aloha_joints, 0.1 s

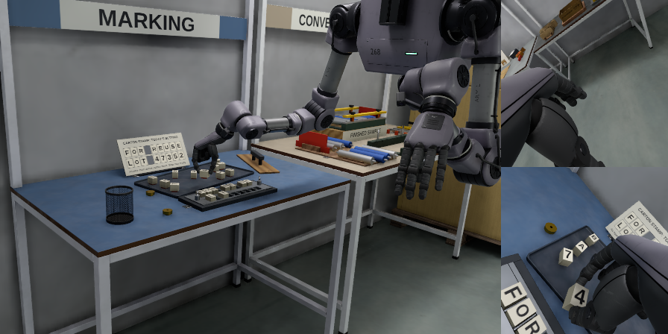R joints -11 23 102 -9 -71 62, 400 -470 83, 0 1 -100, 62 -79 0, 13, tips 15 27 124, 22 65 125, 5 44 63, -12 42 56, -28 39 51. L joints -4 7 139 -10 -101 23, 380 330 260, 1 0 -100, -91 -42 -1, 96, tips 15 12 123, 26 -105 124, 5 -106 125, -16 -106 122, -40 -102 103. Torso joints 509. Base. Camera 1109 854 501, -54 -80 -26, -83 55 5
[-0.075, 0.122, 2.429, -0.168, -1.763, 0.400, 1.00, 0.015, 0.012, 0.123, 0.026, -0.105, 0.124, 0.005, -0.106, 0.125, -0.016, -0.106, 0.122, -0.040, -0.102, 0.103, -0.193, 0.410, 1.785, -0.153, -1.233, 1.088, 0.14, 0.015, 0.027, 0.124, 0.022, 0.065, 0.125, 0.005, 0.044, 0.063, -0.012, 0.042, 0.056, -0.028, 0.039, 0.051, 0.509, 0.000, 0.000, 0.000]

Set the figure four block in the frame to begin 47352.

[-0.075, 0.124, 2.429, -0.165, -1.763, 0.402, 1.00, 0.015, 0.012, 0.123, 0.026, -0.105, 0.124, 0.005, -0.106, 0.125, -0.016, -0.106, 0.122, -0.040, -0.102, 0.103, -0.214, 0.190, 1.841, -0.433, -1.441, 1.305, 0.00, 0.018, 0.041, 0.121, 0.021, 0.051, 0.121, 0.005, 0.044, 0.063, -0.012, 0.042, 0.056, -0.027, 0.039, 0.052, 0.509, 0.000, 0.000, 0.000]
